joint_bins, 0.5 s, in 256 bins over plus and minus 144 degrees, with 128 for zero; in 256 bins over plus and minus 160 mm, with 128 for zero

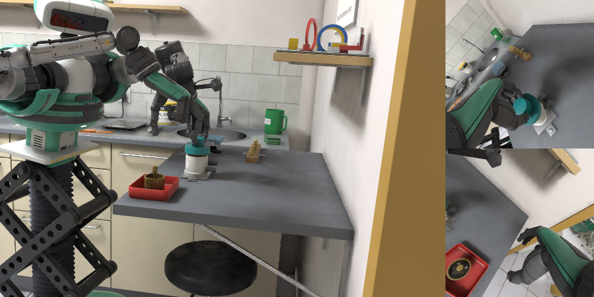R joints 117 72 -94 106 87 -67 22, 535 -285 181, 0 1 -100, 97 26 1, 70, tips 15 4 124, 24 89 126, 6 89 125, -10 40 66, -22 39 59. L joints 116 -3 -106 69 96 -114 149, 500 -13 113, 0 0 -100, -11 -99 0, 32, tips 15 -24 124, 21 -71 125, 4 -71 125, -12 -65 122, -28 -67 109. Torso joints 242. Base. Camera 893 -1155 348, -26 94 -21, 96 28 6

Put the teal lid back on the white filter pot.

128 128 128 128 128 128 128 185 128 128 128 128 128 128 128 128 128 128 128 128 128 128 128 126 129 130 129 125 127 129 45 128 128 128 128 128 128 128 128 128 128 128 128 128 128 128 127 128 128 128
